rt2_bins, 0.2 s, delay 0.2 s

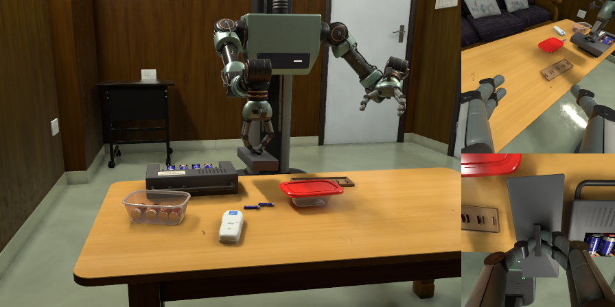R 644 -216 126, 0 0 -100, 8 -100 0, 6, tips 0 -12 145, 12 11 146, -12 11 147. L 540 238 224, 63 -53 -56, -64 -77 0, 106, tips 0 62 145, 12 -61 147, -12 -61 147. Base. Camera 1864 -473 420, -96 14 -24, 14 99 0

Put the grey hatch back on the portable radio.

0 121 97 129 127 129 187 255 128 128 128 128 128 128 128 128 128 128 128 128 128 128 128 40 128 128 128 128 128 128 128 128 128 128 128 128
